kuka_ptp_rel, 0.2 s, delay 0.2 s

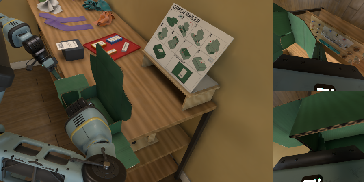R joints 112 46 -106 130 44 -76 91, 461 -174 23, 47 2 -88, -3 100 0, 2. L joints 73 80 -72 140 55 -44 74, 385 236 27, 39 -44 -81, -4 87 -50, 0. Torso joints 389. Base. Camera 226 -678 747, 44 62 -65, 86 -49 12

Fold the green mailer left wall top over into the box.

R: PTP_REL {A1 0.02, A2 0.06, A3 -0.01, A4 0.10, A5 -0.03, A6 -0.03, A7 0.03}
R: GRIP(0.3)
L: PTP_REL {A1 4.56, A2 -5.47, A3 3.31, A4 -1.50, A5 4.52, A6 -7.08, A7 1.39}
L: GRIP(20.0)
